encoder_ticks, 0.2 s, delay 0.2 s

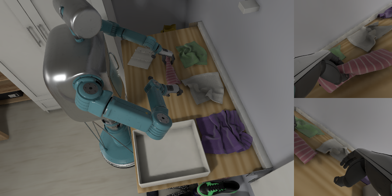R joints 67 29 -106 111 10 -72 109, 431 -53 886, 10 17 -98, 99 -2 10, 40, tips 15 19 124, 21 74 125, 4 74 125. L joints 21 44 -44 100 21 -49 53, 472 234 837, 3 -18 -98, -100 -4 -2, 10, tips 16 -37 123, 21 -62 125, 4 -62 125. Torso joints 392. Base. Camera 257 -713 1915, 1 55 -84, 98 -18 -11
2805,2377,842,3313,2157,1232,3290,40,15,19,124,21,74,125,4,74,125,2292,2543,1551,3185,2290,1485,2649,10,16,-37,123,21,-62,125,4,-62,125,392,0,0,2048

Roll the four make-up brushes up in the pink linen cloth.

2807,2377,843,3315,2158,1230,3289,40,15,19,124,21,74,125,4,74,125,2291,2605,1557,3164,2359,1548,2644,0,17,-45,121,21,-55,123,4,-60,124,391,0,0,2048
